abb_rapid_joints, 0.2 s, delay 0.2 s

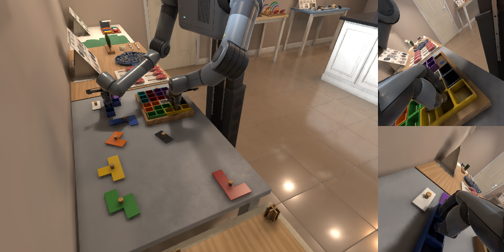R joints 13 7 -17 66 -23 -99 123, 485 -326 31, -2 -6 -100, -26 -96 7, 15, tips 16 31 123, 25 63 125, 6 62 125, -13 41 67. L joints 52 39 -113 115 40 -20 -4, 222 -42 49, -5 -5 -100, 32 94 -6, 0, tips 17 -38 123, 24 -54 125, 6 -54 124, -14 -42 57. Torso joints 888. Base. Camera 801 772 674, -50 -62 -61, -77 63 0
T_ROB_R: MoveAbsJ [13.0,7.3,-17.0,65.6,-22.8,-98.5,123.4], vmax, fine, tool0;
T_ROB_R: g_MoveTo 14.9;
T_ROB_R: Set_thumb [16.3,31.2,123.5];
T_ROB_R: Set_index [24.9,62.9,125.0];
T_ROB_R: Set_middle [5.6,62.4,124.9];
T_ROB_R: Set_ring [-13.1,40.6,66.9];
T_ROB_L: MoveAbsJ [51.7,39.0,-112.8,114.8,39.9,-20.0,-3.5], vmax, fine, tool0;
T_ROB_L: g_MoveTo 0.0;
T_ROB_L: Set_thumb [17.0,-37.8,122.7];
T_ROB_L: Set_index [24.1,-54.1,124.9];
T_ROB_L: Set_middle [5.6,-53.9,124.2];
T_ROB_L: Set_ring [-13.5,-42.4,57.0];
Set_torso [888.4];
Set_base [0.0,0.0,0.0];

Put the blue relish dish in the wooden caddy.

T_ROB_R: g_MoveTo 0.0;
T_ROB_R: Set_thumb [16.9,38.6,123.5];
T_ROB_R: Set_index [23.5,51.7,124.2];
T_ROB_R: Set_middle [5.6,52.2,124.2];
T_ROB_R: Set_ring [-13.2,40.6,66.6];
T_ROB_L: g_MoveTo 3.5;
T_ROB_L: Set_thumb [16.9,-36.5,122.8];
T_ROB_L: Set_index [24.2,-56.7,125.1];
T_ROB_L: Set_middle [5.6,-56.3,124.6];
T_ROB_L: Set_ring [-13.3,-41.6,57.5];
Set_base [0.0,0.1,0.0];
